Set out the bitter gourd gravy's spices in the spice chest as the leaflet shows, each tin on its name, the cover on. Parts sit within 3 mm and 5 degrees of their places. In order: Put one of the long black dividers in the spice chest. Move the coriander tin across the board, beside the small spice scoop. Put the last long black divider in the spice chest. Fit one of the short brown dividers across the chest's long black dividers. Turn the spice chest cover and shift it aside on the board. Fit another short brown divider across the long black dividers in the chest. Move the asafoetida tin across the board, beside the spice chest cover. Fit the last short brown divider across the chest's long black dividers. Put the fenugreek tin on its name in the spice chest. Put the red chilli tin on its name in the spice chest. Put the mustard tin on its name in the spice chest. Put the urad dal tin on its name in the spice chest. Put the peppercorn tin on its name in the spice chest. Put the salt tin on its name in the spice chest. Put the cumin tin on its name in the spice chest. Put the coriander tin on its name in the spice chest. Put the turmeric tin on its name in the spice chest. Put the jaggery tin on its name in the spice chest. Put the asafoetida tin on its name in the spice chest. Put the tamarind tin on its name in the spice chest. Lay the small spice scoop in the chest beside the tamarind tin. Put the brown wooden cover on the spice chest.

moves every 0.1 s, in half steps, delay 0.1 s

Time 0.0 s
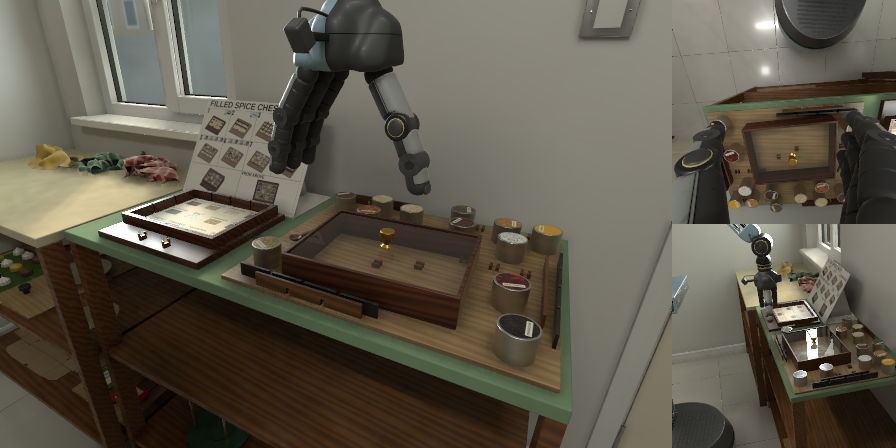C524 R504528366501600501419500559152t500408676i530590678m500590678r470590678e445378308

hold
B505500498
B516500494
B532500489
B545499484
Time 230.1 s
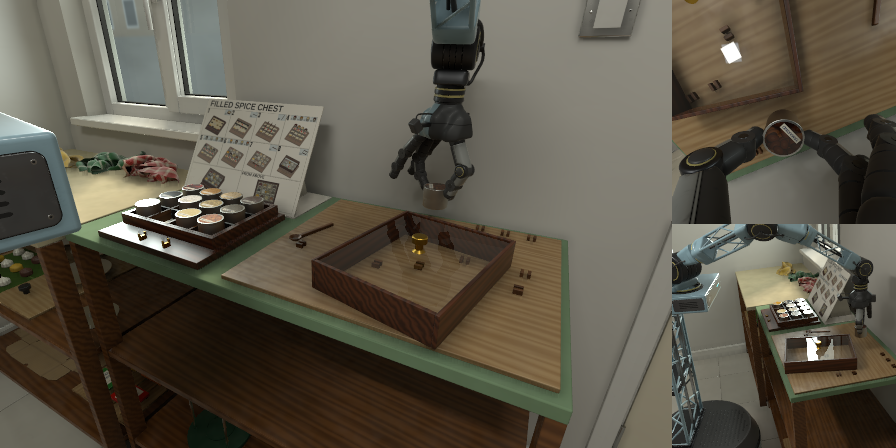C524 R550559455499600503441497581048t500463675i530606670m500534678r470607671e513431360

R368478504499468502500i500492505r500496502e472446495
R364490504499468502500i500492504r500499500e469452503
R361492504499468502500r500498501e470458508
R362494502499468502500i500496502r500496502
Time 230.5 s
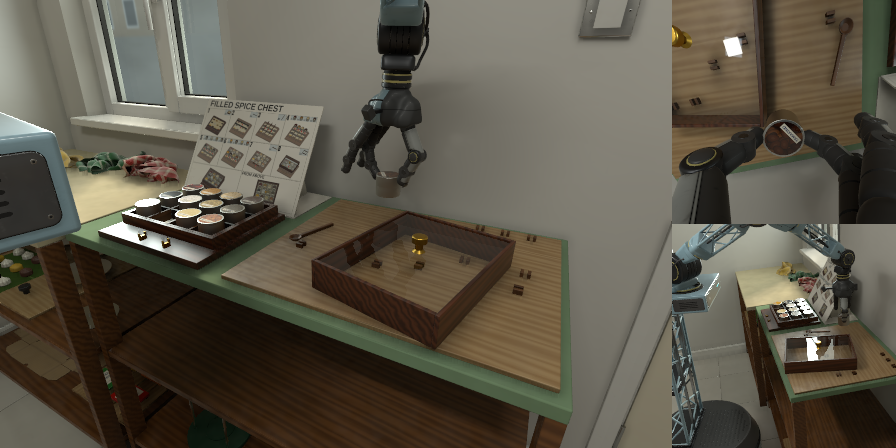C524 R525556455498600502426497567048t500463675i530598675m500534678r470604672e508422360

R365492502501468503500
R365492502501468503500
R362492502499468502500i500499500r500497501
R364494504499468502500e467478526
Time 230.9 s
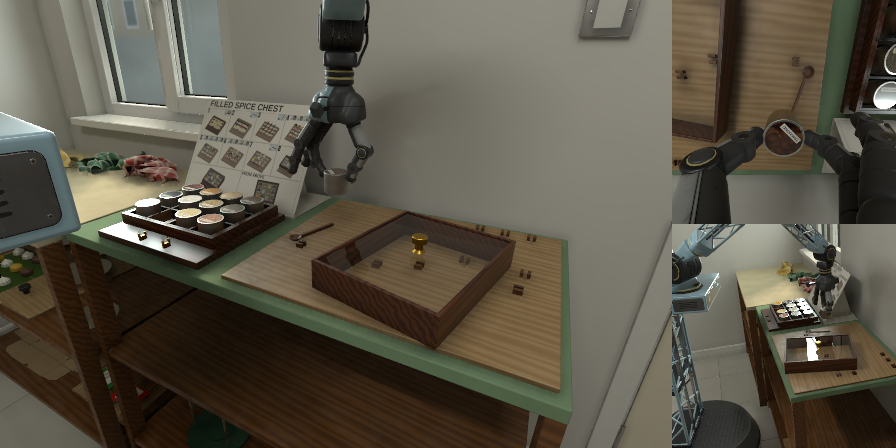C524 R493554455498600502411497545048t500463675i530595676m500534678r470599675e498412365

R364494504499466502500r500497501e471484528
R365492502499466502500r500497501e468484532
R365492502499468502500e463484536
R365494502501468503500e461488539
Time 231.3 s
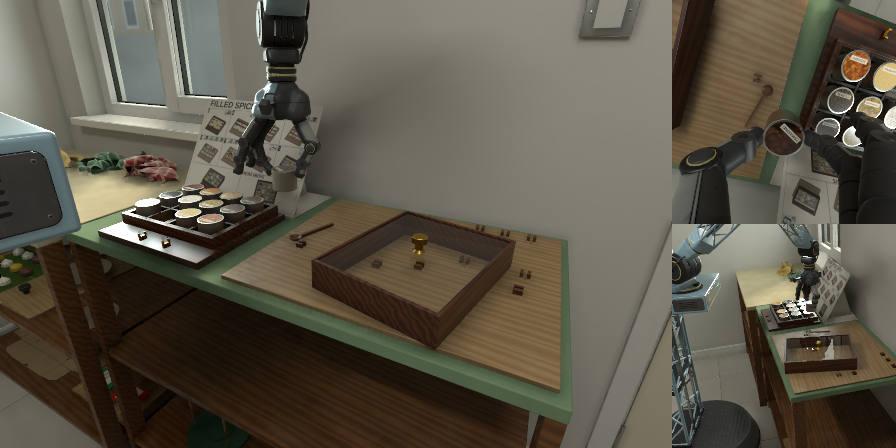C524 R464553456497600501403497522048t500463675i530595676m500534678r470595676e490408372

R365494502501468503500e461490543
R365492502500468500500e458494547
R364494504500468500500
R364494504499468502500
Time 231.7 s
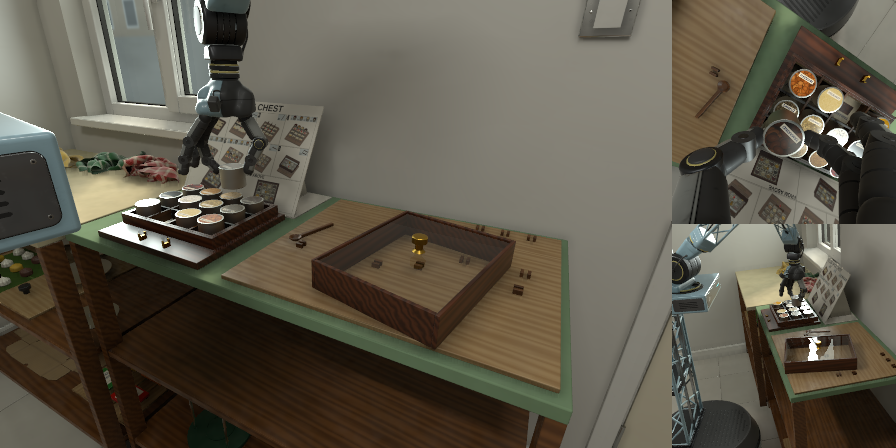C524 R438552456498600500400498501048t500463675i530595676m500534678r470595676e483406380

R366498500499468502500
R371512501501468503500
R384534503502472501500e457530570
R421562502500482500500
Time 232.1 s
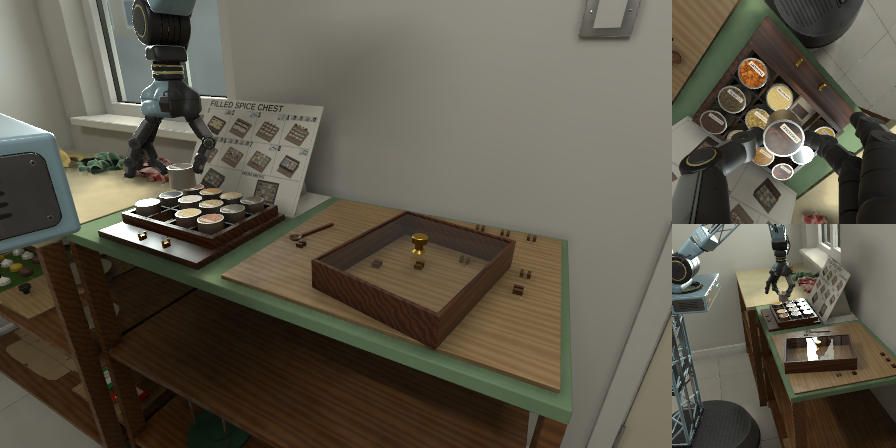C524 R408555457497600499403497476048t500463675i530595676m500534678r470595676e470409396

R458574501499490502500
R486556500
R498530499502500501500
R501512498
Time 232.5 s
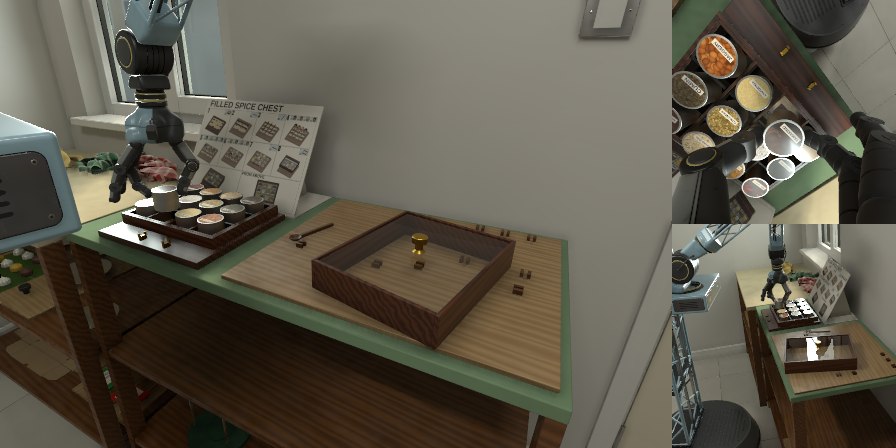C524 R402567457497600499404497472048t500463675i530595676m500534678r470595676e467416405

R500506500
hold
R501502498
hold
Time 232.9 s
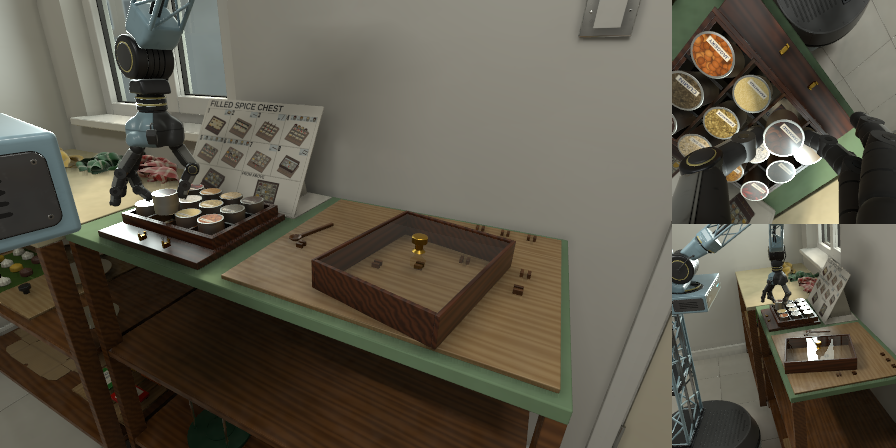C524 R402568457497600499404497472048t500463675i530595676m500534678r470595676e466417405

hold
hold
R501506498
R502516497
R501528498502500501500
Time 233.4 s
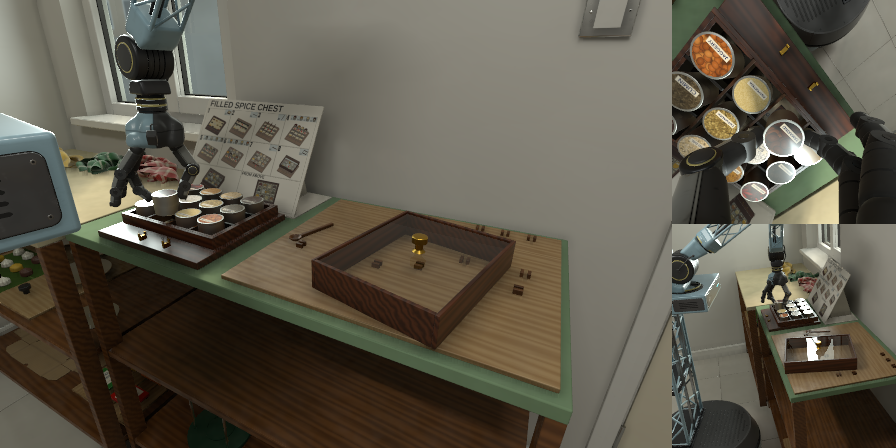C524 R402569457497600499404497472048t500463675i530595676m500534678r470595676e466417406

R500536500
R501530498
R498520499t500525493m500462486
R498510499t500509498m500486497e501508506
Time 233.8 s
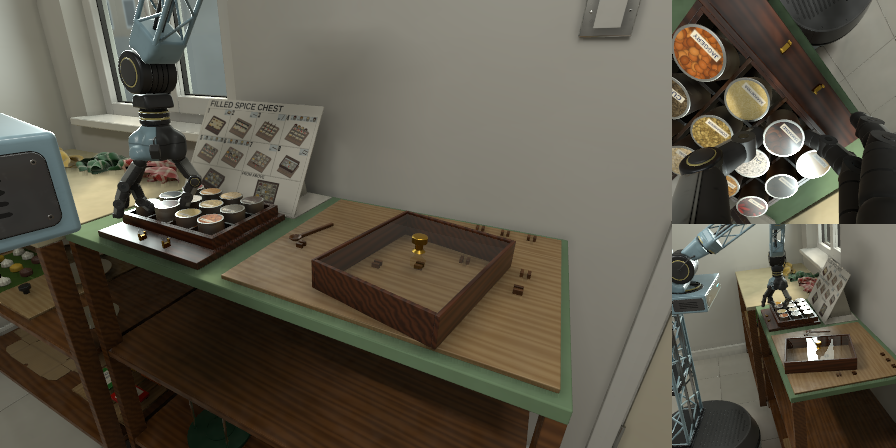C524 R403576457496600500404496472048t500463675i530595676m500534678r470595676e466421409

Rt500499500m500500501e503506502
Rm500501500
Rt500499500
Rm500500499
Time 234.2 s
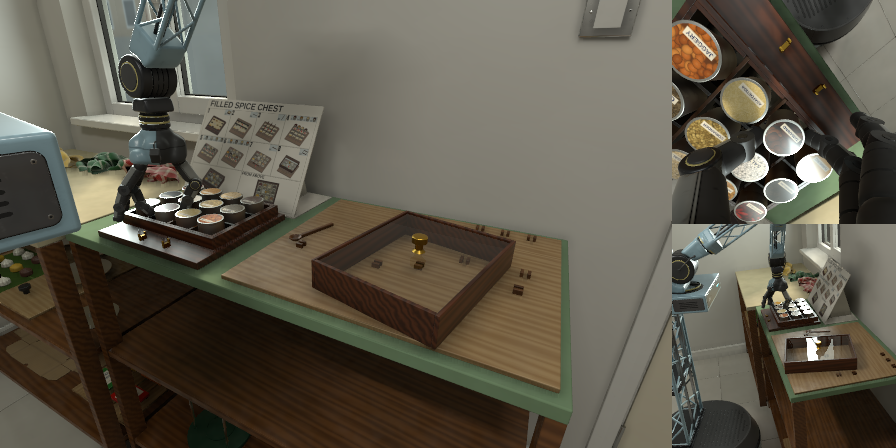C524 R402577457496600500404497472052t500461675i530595676m500537678r470595676e466422409

Rt500497500m500501500
Rt500494500i500510495m500506500r500510495
R500500500t500493500i500519489m500506500r500519489
Rt500496501i500520488m500504500r500520488
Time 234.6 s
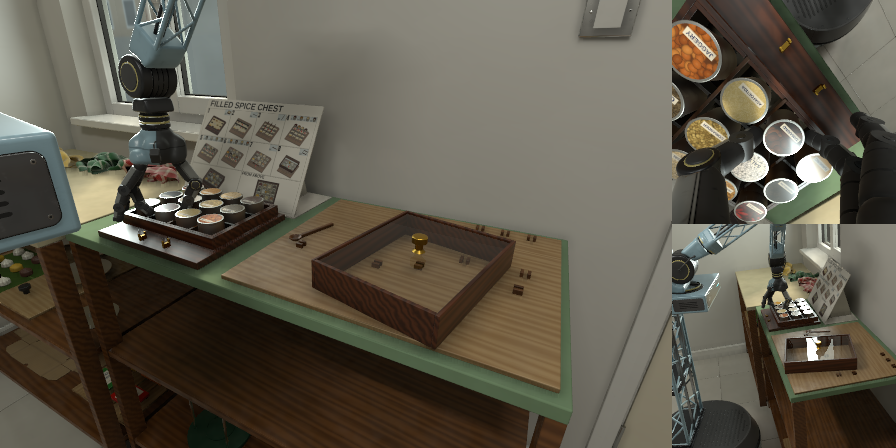C524 R402577457496600500404497472059t500457675i530600674m500540678r470600674e466422409

R500496500t500499501i500518488r500518488
R500488500i500513491r500511492
R500474500t500501500i500508494r500508494
R500458500i500504496
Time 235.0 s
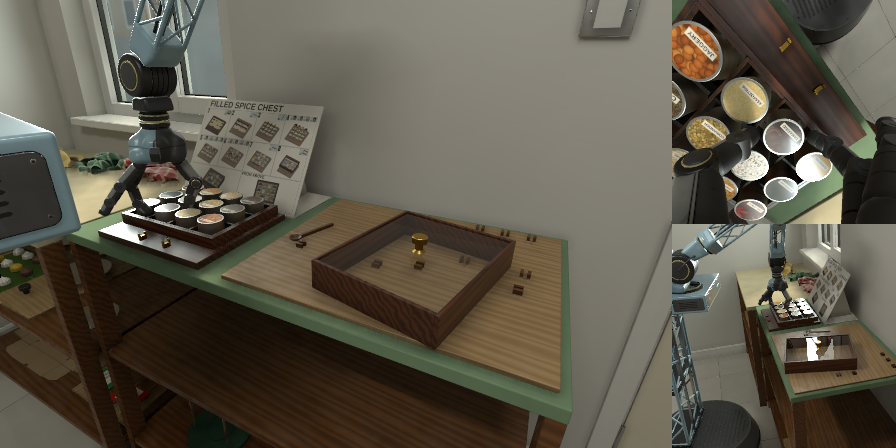C524 R402575457497600500404497472064t500455676i530622659m500542678r470621660e466420408

R500456500
R501468498i500501499r500501499
R502482501i500503497
R500492500i500503497
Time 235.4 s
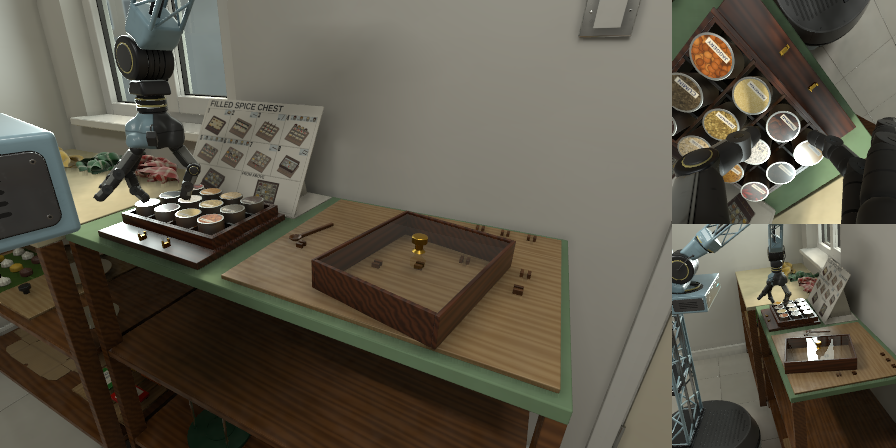C524 R402567457497600500404497472063t500456676i530621661m500542678r470624658e467415404

Ri500505496
hold
Ri500505496
Rt500498501m500502501
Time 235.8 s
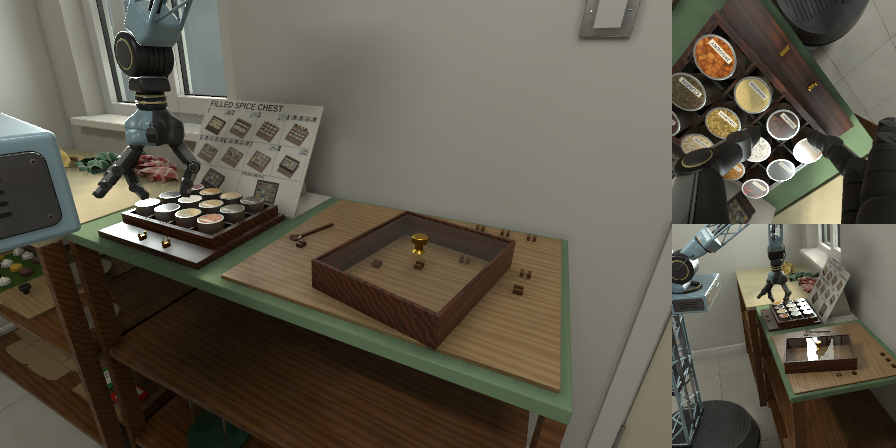C524 R402567457496600500404497472063t500456676i530623659m500542678r470625657e467415404

Rt500486504m500514503
Rt500468504m500531503
Rt500459500m500540500
Rm500534497
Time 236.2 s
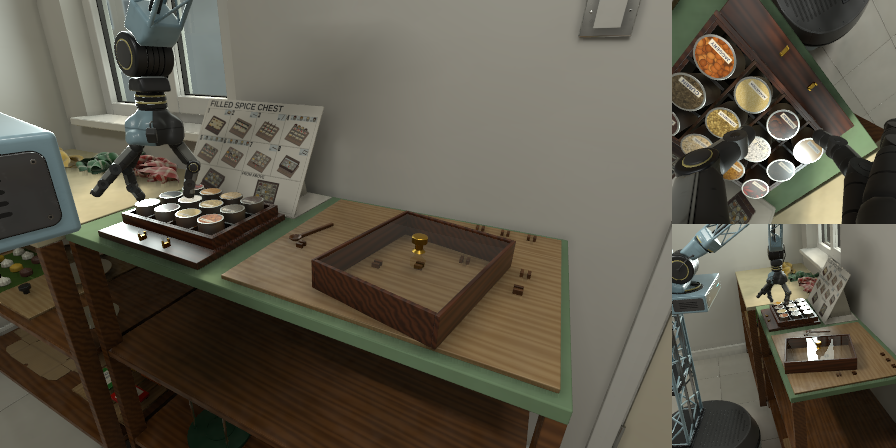C524 R402567457496600500404497472090t500443680i530625657m500557682r470625657e467415404

hold
Rt500488496
Rm500502499
Rt500495498
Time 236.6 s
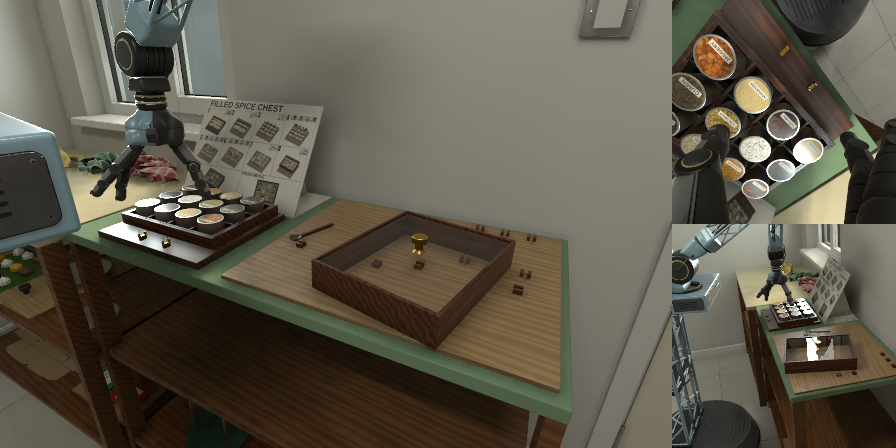C524 R402567457496600500404497472152t500410677i530625657m500590679r470625657e467415404

R503492499500502500500
R504480501500506500500
R514474500500520500500t500504500m500497500e504480481
R530474499500542500500t500508500m500493500e501472474
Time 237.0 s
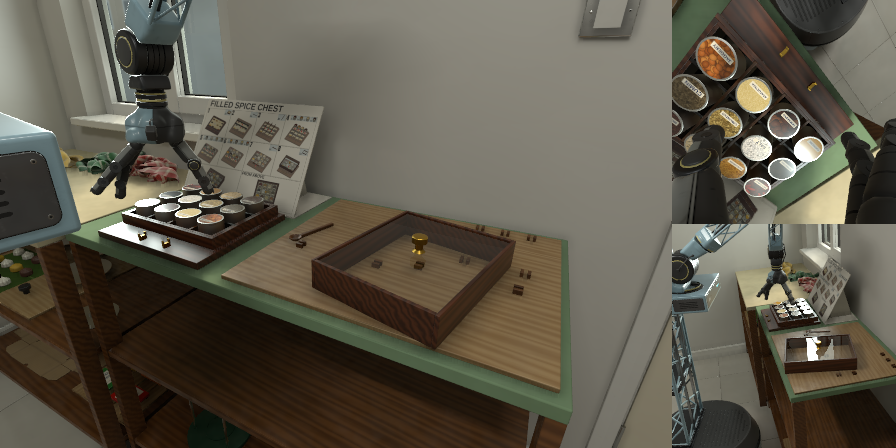C524 R403565457496600500404497474152t500407676i530625657m500590678r470625657e467414403

R544484496498562499500t500510500m500491500e497468473
R551496496498574499500t500510500m500490500e489470478
R554504496498576499500t500510500m500490500e487472484
R554506496501578498500t500508500m500490500e486474485
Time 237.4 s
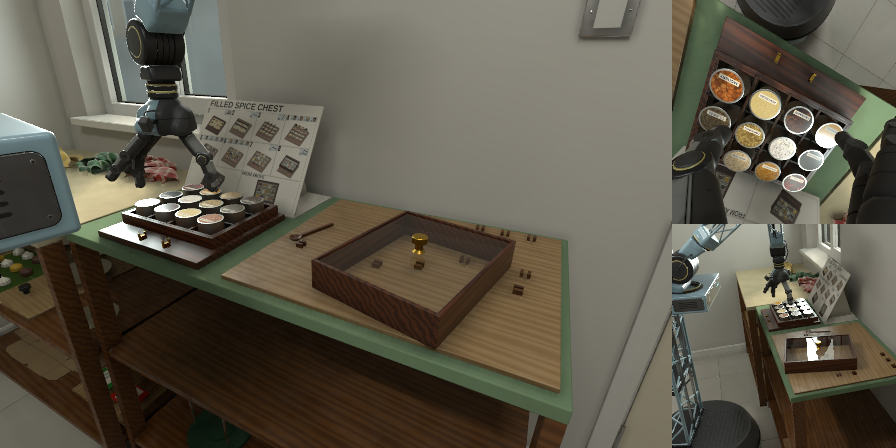C524 R411562456497600501401497515139t500418676i530625657m500580679r470625657e466408398

R554506496501578498500t500507499m500490499e485476487
R556508497500576500500t500506499m500490499e482480490
R556506497498576499500t500506500m500490500e481482492
R556506497498578499500t500507500m500490500e482484495
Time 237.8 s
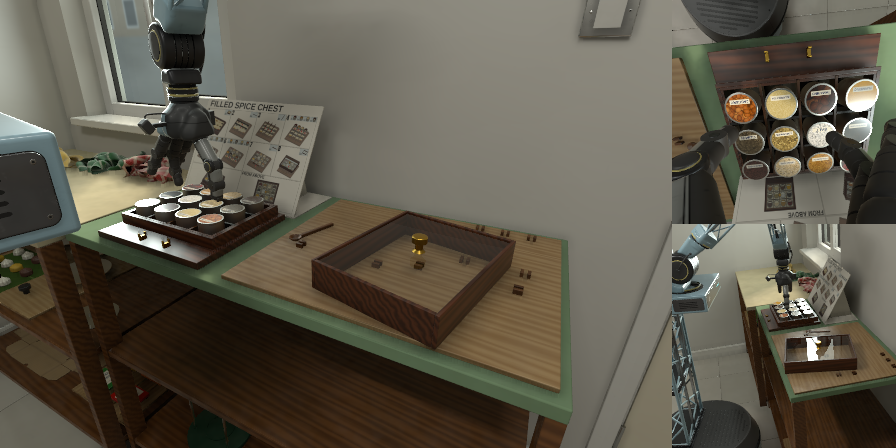C524 R424564456498600503430497572114t500428676i530625657m500565678r470625657e462402395

R554506496500578500500t500508500m500489500e482484495
R554506496501576498500t500509500m500488500e482486498
R556506497499576497500t500509500m500488499e484490499
R554506499498576499500t500509500m500488494e484492501
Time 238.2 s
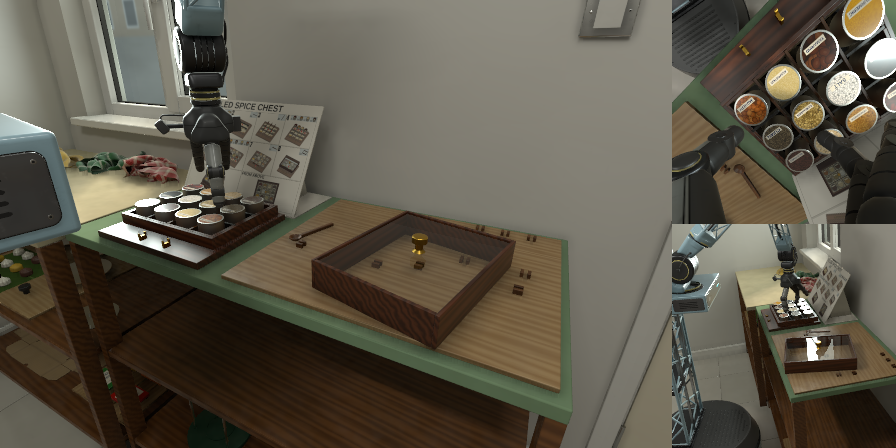C524 R436565455500600503481497598093t500436676i530625657m500552678r470625657e459399394

R553508497500578500500t500509500m500489489e485494504
R553506497500578500500t500509500m500490485
R554506496498576499500t500509500m500490488
R556506497499576497500t500509496m500490493
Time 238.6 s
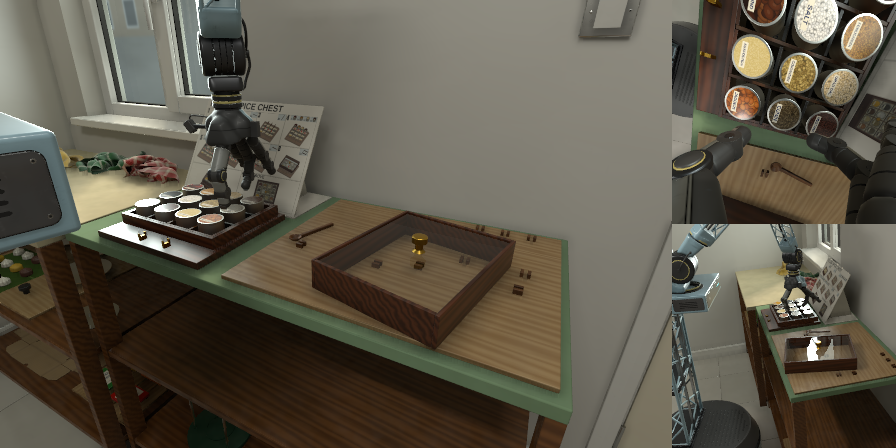C524 R447566455501600502539498592067t500446676i530625657m500536665r470625657e456398395

R556506497501576498500t500510491m500490498
R554506499501578498500t500511486m500490499
R556506497500578500500t500511485m500494499
R553508497498576499500t500510490m500495500e500506507
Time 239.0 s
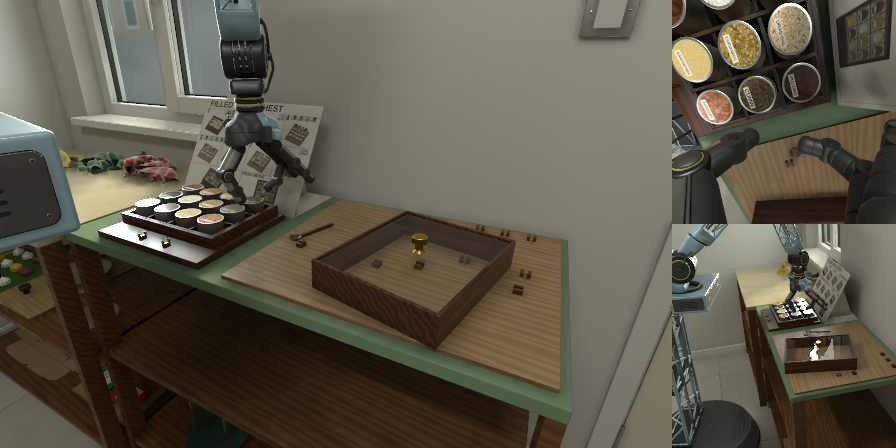C524 R459568454502600501583498556042t500459666i530625657m500525660r470625657e454399396

R553506497498576499500t500508495
R554506496501576498500t500507499
R554506496501576498500t500506500
R554508499500578500500t500505501
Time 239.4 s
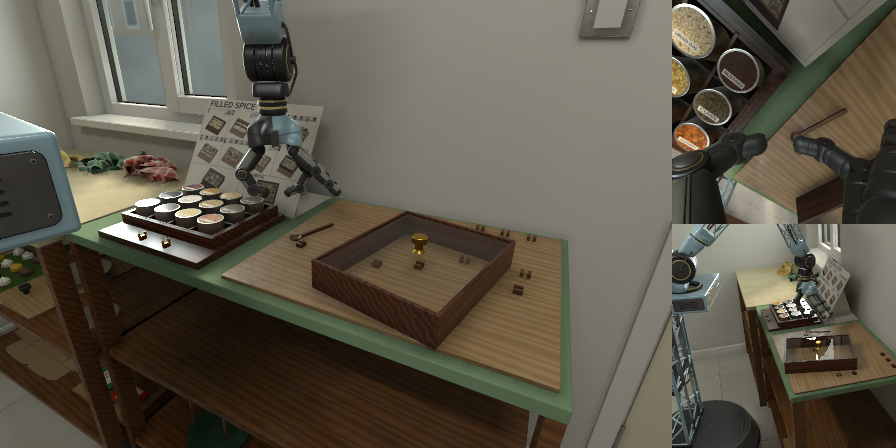C524 R469569454502600500600498509029t500469657i530625657m500521660r470625657e455400397

R554510499498578499500t500506501
R556514497499576497500t500505500
R550528498501570498500t500501499i500499501m500497499
R543548498501560498500t500504497i500496503m500490495r500496503
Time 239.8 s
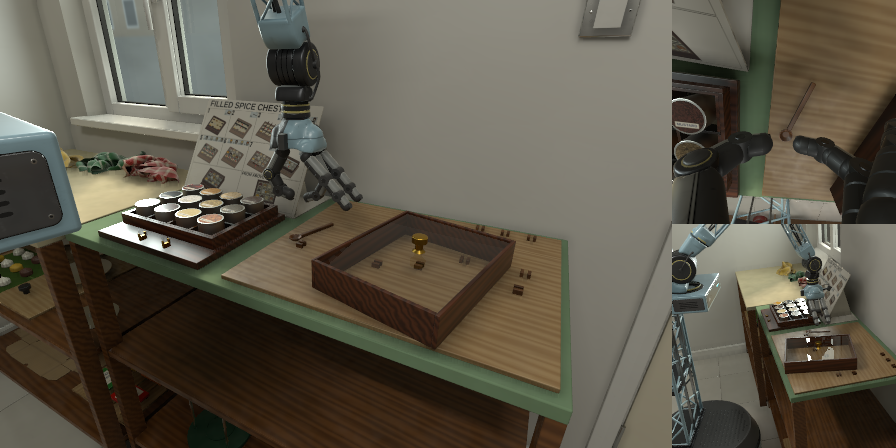C524 R481571453501600499588498453023t500475658i530625657m500521660r470625657e454403401

R531554497500542500500t500502500i500499500m500500499r500500499e517542529
R513540499500520500500i500501499m500503501r500501499e515530517
R504522498e508516510
R500510500e501508506
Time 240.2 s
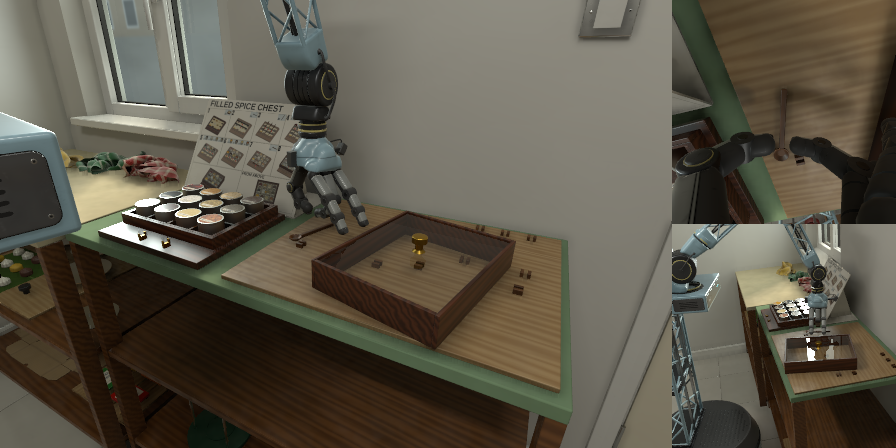C524 R488581453500600499568499427019t500477658i530624657m500519659r470624657e458411407

R499506502e501504503
R500504500e499502502
Re499500502
hold
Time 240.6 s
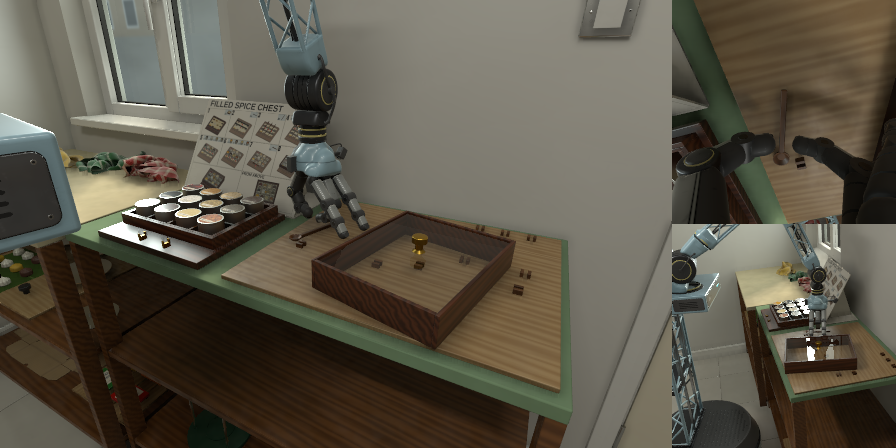C524 R488582453501600499569499427020t500477658i530625657m500520660r470625657e458412407

hold
hold
R498508499
R497518498
R496530499
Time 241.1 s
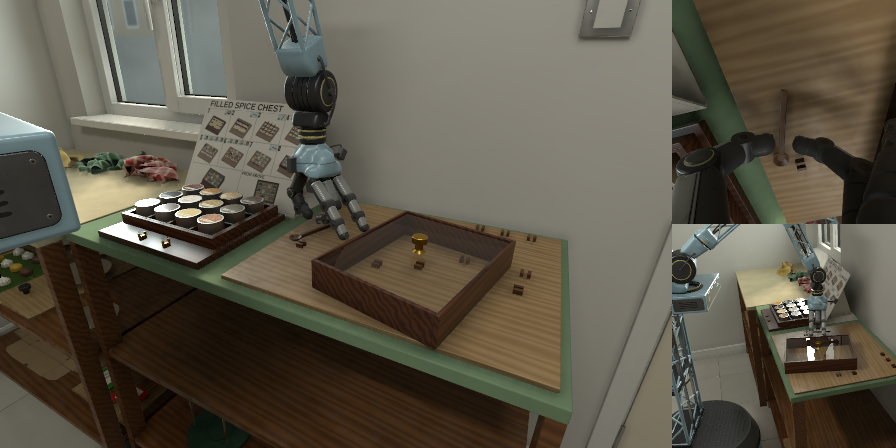C524 R487584453501600499569499427020t500477658i530625657m500520660r470625657e458413408

R497538501500498500500
R498532499
R500522500
R500510500501500498500
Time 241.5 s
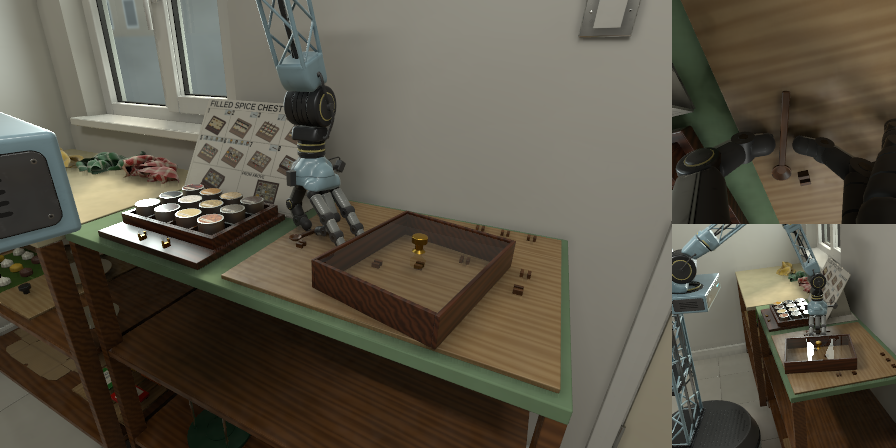C524 R487591453501600499569498428019t500478657i530625657m500520660r470625657e459418411

hold
Rt500499501
hold
Rt500503501m500497500
Rt500504501m500496501
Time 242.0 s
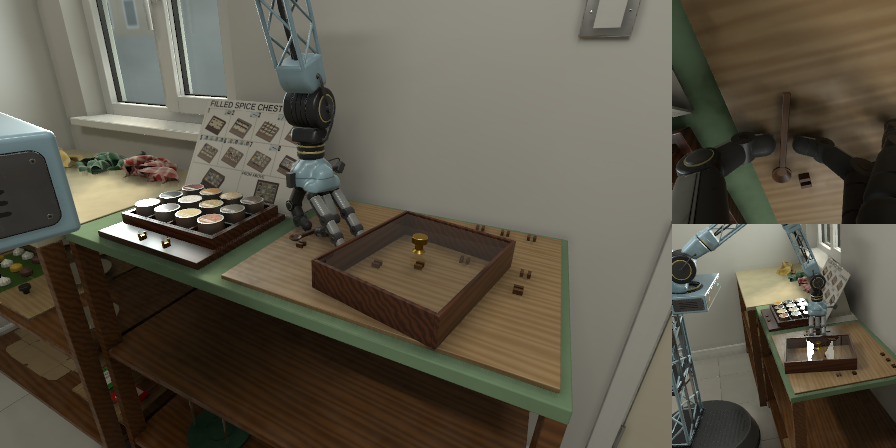C524 R487591453501600499569499428019t500478657i530625657m500520660r470625657e459418411

Rm500496501
Rt500503501m500495501
Rt500503501m500495500
Rt500503501m500495500
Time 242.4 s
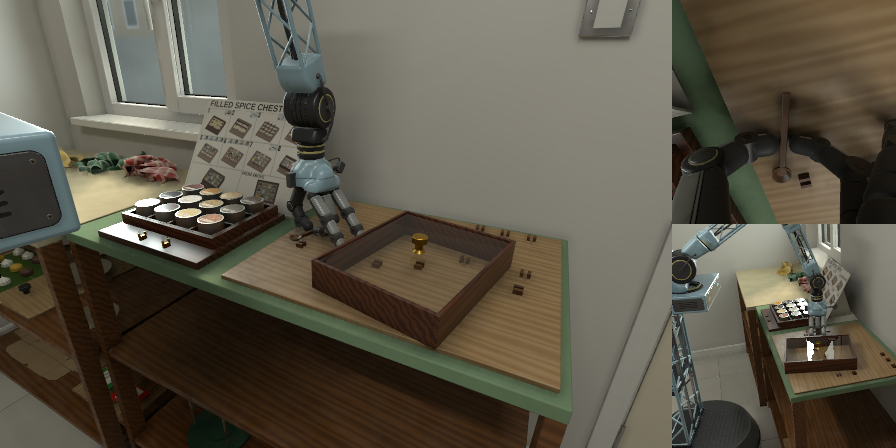C524 R487591453501600499569498428009t500482657i530625657m500515660r470625657e459418411

Rt500503500m500495500
Rt500503500m500495500
Rt500502499i500499501m500495497r500499501
Rt500509495i500494505m500484490r500494505
Rt500515490i500493506m500475482r500493506
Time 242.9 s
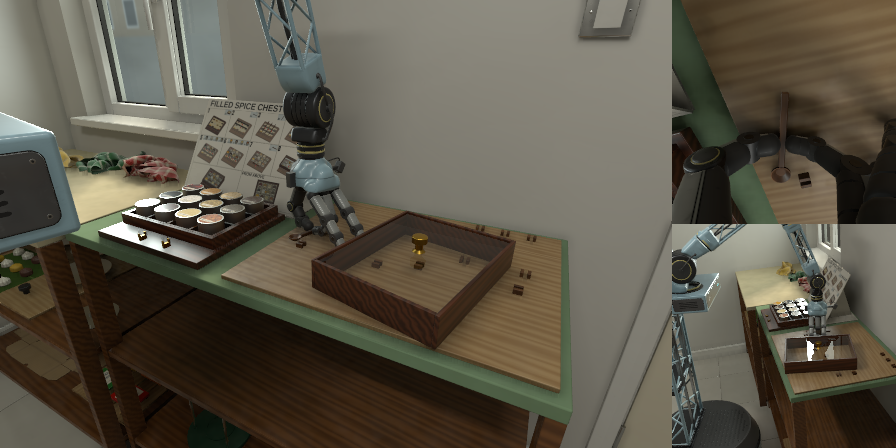C524 R487591453501600499569498428004t500484657i530625657m500511660r470625657e459418411

Rt500517489i500492506m500474480r500492506
R501504498t500518489i500492506m500472480r500492506
Ri500492506r500492506
Ri500492506r500492506
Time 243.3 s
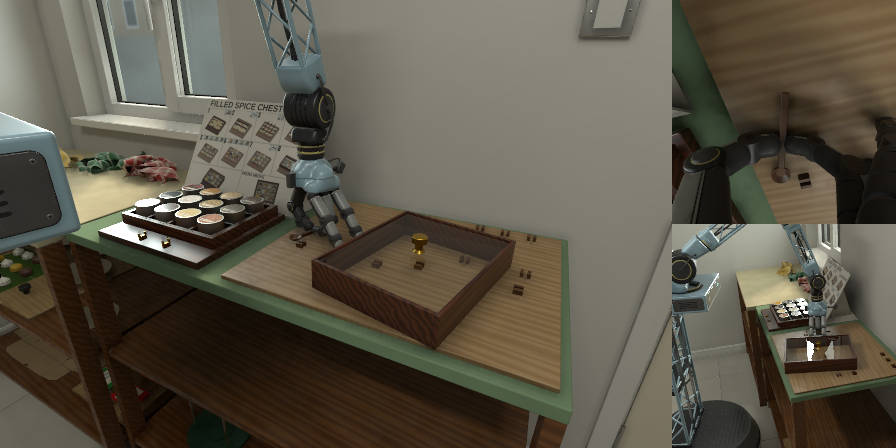C524 R487591453502600499569498428002t500485657i530618663m500510659r470617663e459418411

Ri500492505r500492505
Ri500492505r500492505
R497504501i500492505r500492505
R497500501
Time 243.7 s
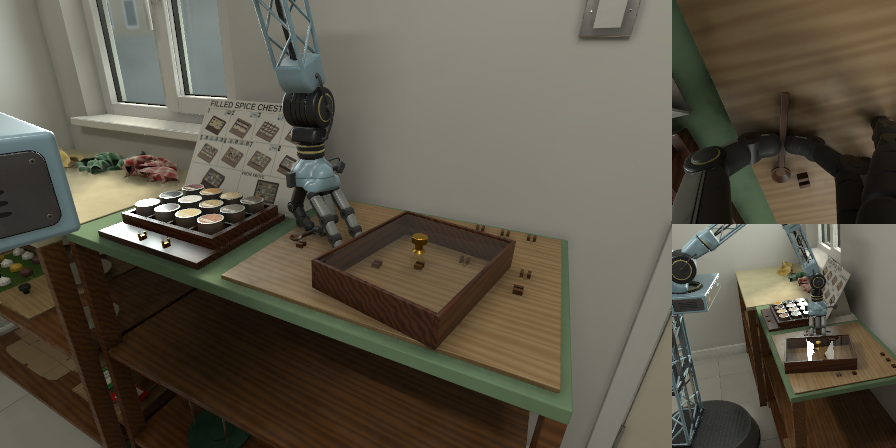C524 R487591453503600498569497428002t500485657i530614665m500510660r470613666e457418412

R497494501i500492505r500492505
R497490501
R498482499i500492505r500492505e515486481
R500474500i500492505r500492505e510480478
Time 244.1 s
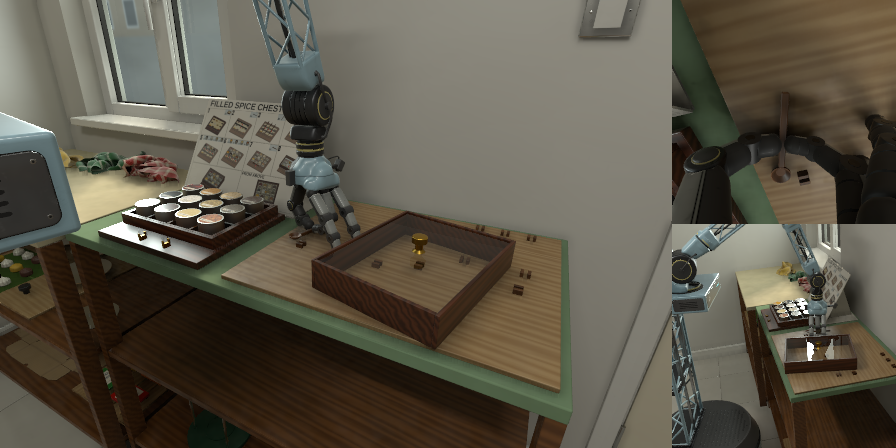C524 R487589453502600498569497428002t500485657i530607669m500510660r470607670e457416411

R497454498502492501500i500492505r500492504e500464471
R487428498501478503500i500491504r500492504
R475414495502460504500
R465420491502438504500
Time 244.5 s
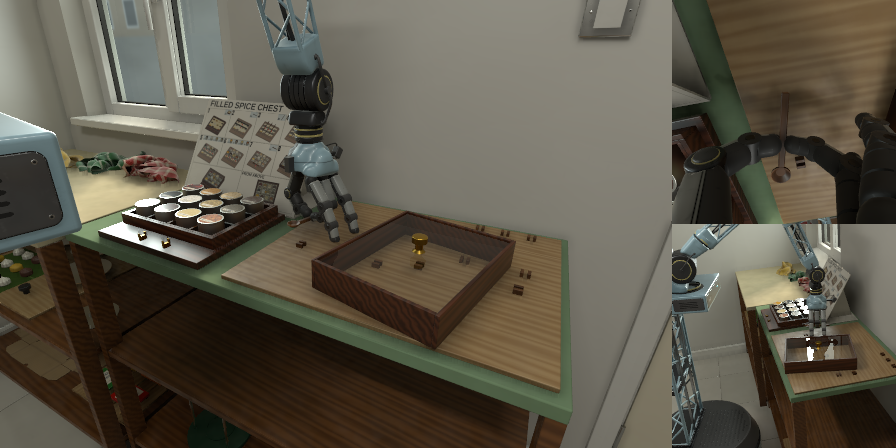C524 R485577453501600499577499436002t500485657i530597675m500510660r470597675e457406402

R455436491502424504500
R452454492499420504500
R452468492498420506500
R454478490498422506500
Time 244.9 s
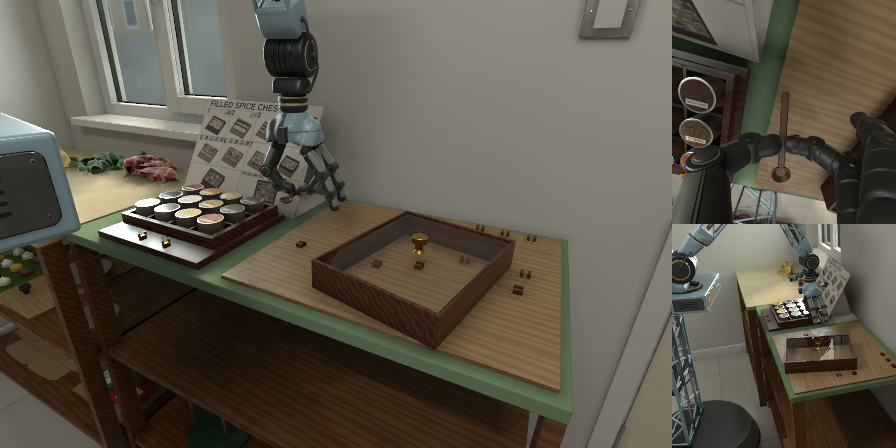C524 R475565450499600500599501486002t500485657i530595676m500510660r470596676e457397392

R454486490500422507500e526492472
R451490490500420507500e528498478
R455494491498420506500e524500483
R454496490498422503500e520504489
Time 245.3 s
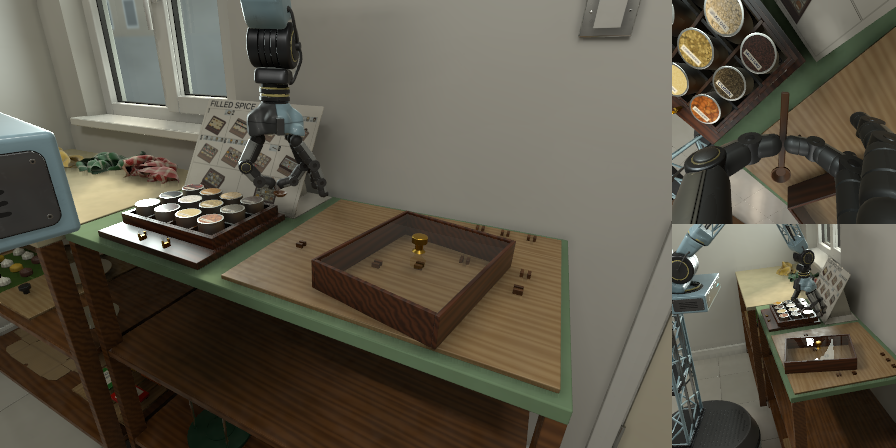C524 R465562448496600498590504544002t500485657i530595676m500510660r470595676e461395388

R451500490498422503500
R452500492497422505500
R452502492495422504500
R454502490496422502500
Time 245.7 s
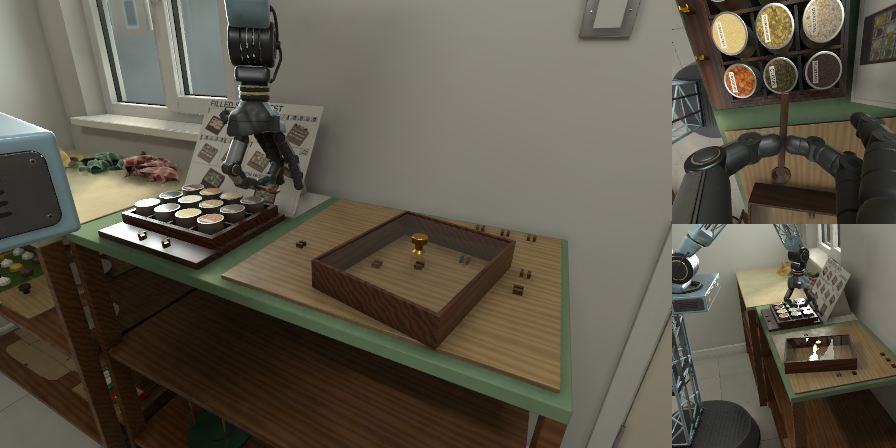C524 R456562446496600495557506582002t500485657i530595676m500510660r470595676e463396387

R451502490496422502500
R451500490496422502500
R452500492494422501500e499508512
R452500492496422499500e496508512
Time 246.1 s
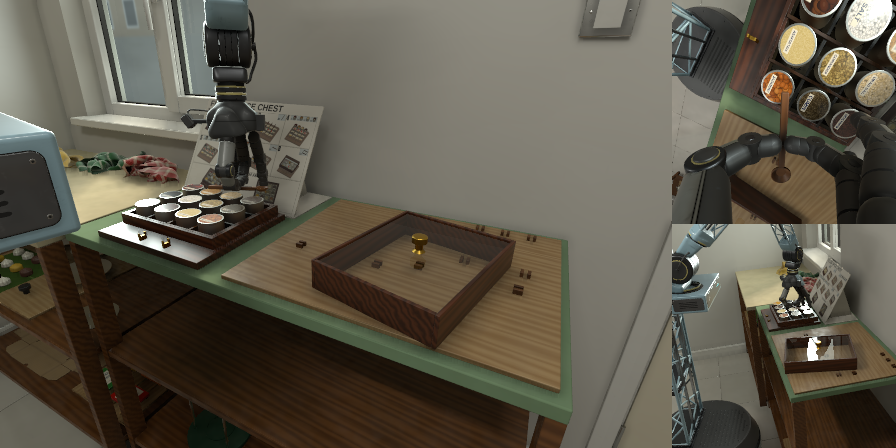C524 R445562444501600490495510599002t500485657i530595676m500510660r470595676e463398389

R452502489496422499500e491506513
R451502490496420499500e485504514
R449502489497420498500e483502515
R451502490497422498500
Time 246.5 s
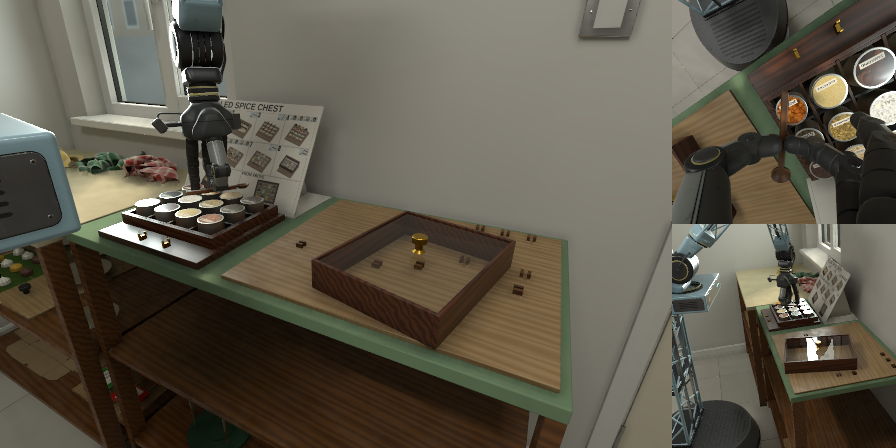C524 R435562442508599489440513579002t500485657i530595676m500510660r470595676e460399392

R452500489497422498500
R452500489499422497500
R450500488499422497500
R450500488499422497500e478498511
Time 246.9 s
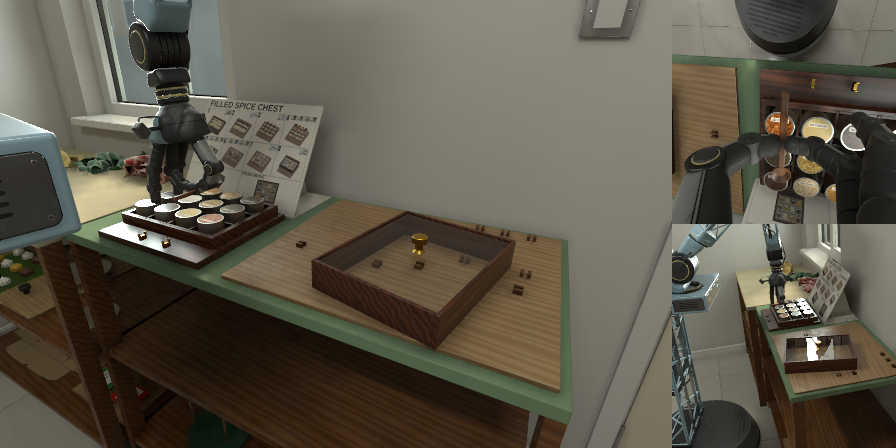C524 R424563440515599495407516533002t500485657i530595676m500510660r470595676e455398395

R452502489501420496500e480498511
R452502489501420496500
R452502489502422497500
R452506489502422497500
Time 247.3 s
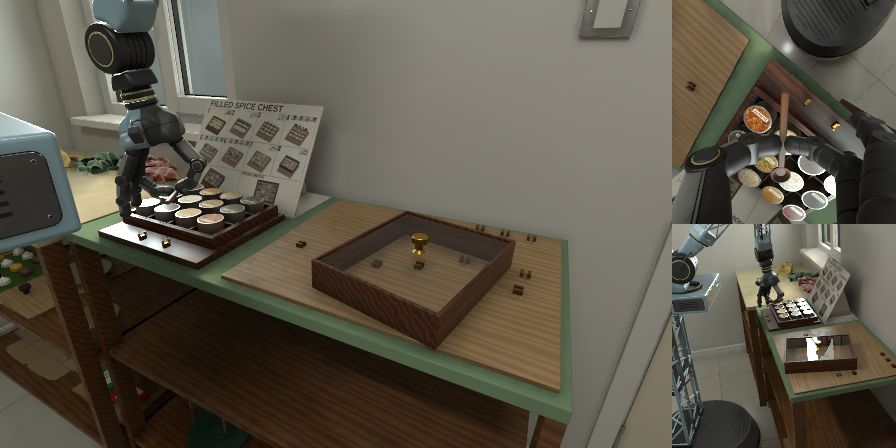C524 R414563437519598505405519475002t500485657i530595676m500510660r470595676e450397397

R453516487502422497500e484506516
R453526487502420497500e490518525
R459544489503428499500
R467566492503444499500
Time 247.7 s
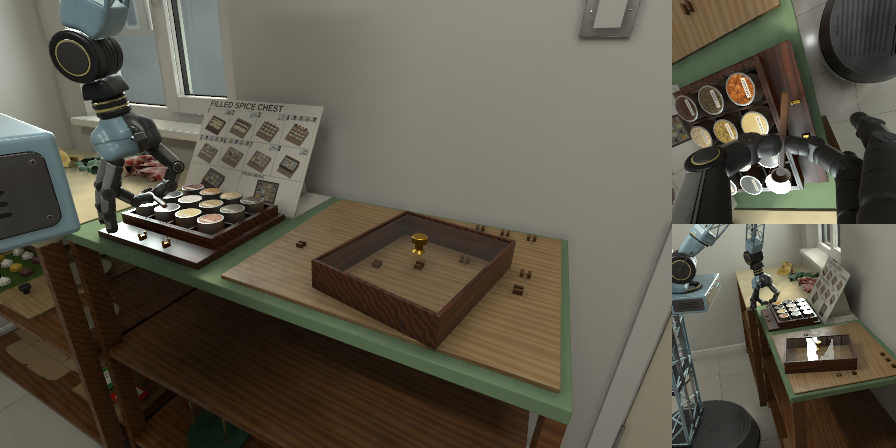C524 R404567435515598516435522427002t500485657i530595676m500510660r470595676e447401403

R477570494502466501500
R489552498502486501500
R499528497
R501512498
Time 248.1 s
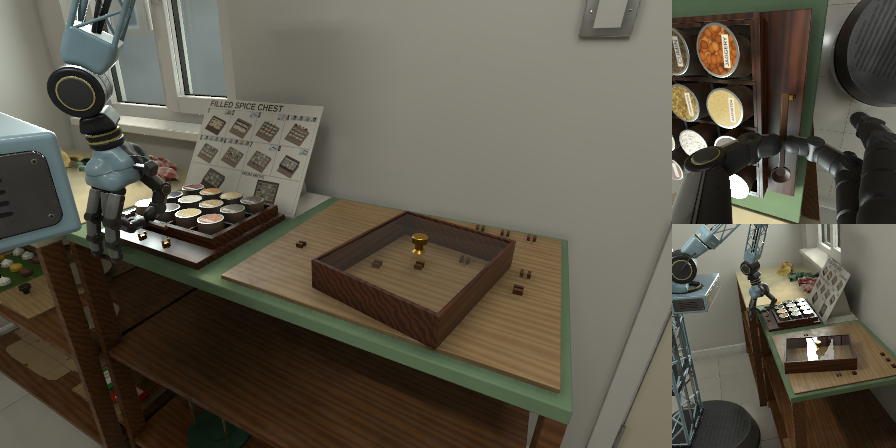C524 R400580434511597520453523415002t500485657i530595676m500510660r470595676e448412412

R502504501500500500500
hold
hold
hold
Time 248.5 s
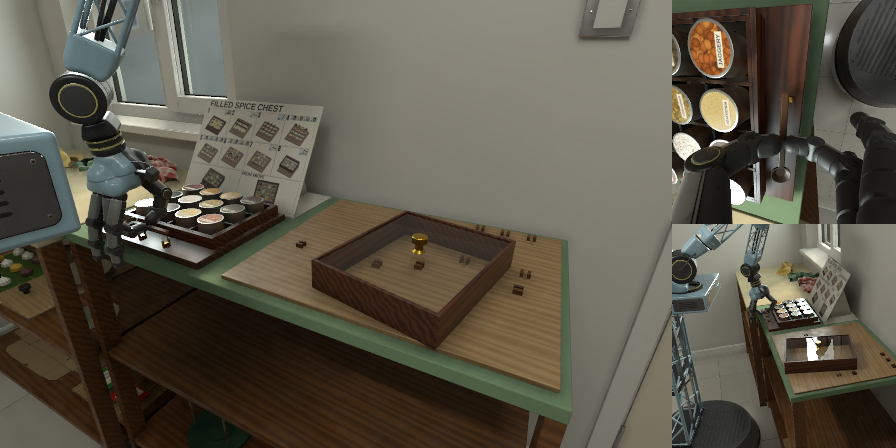C524 R400581434511597520453523415002t500485657i530595676m500510660r470595676e448413412

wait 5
R501504498500498500500
R503508499
R503514499500498500500
R501518498
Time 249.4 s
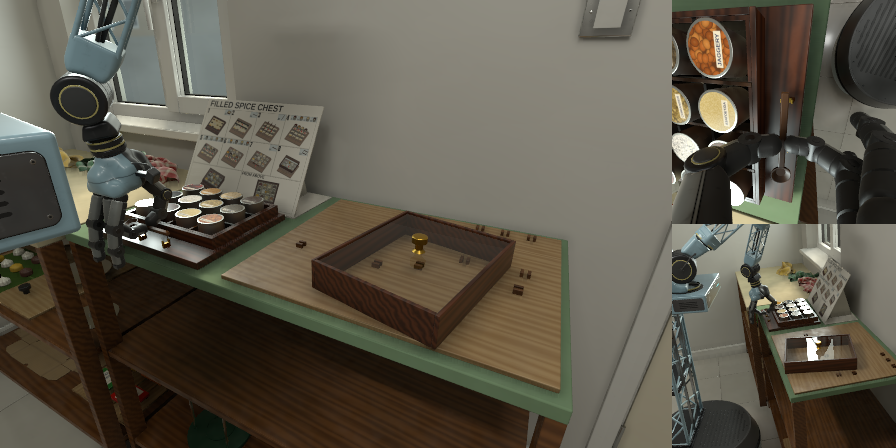C524 R401582434511597520453523414002t500485657i530595676m500510660r470595676e449414413

R501518498
R500512500t500513492m500478485r500499500
R500506500t500505498m500492496
R501504498t500499500m500499500r500501500e509508501
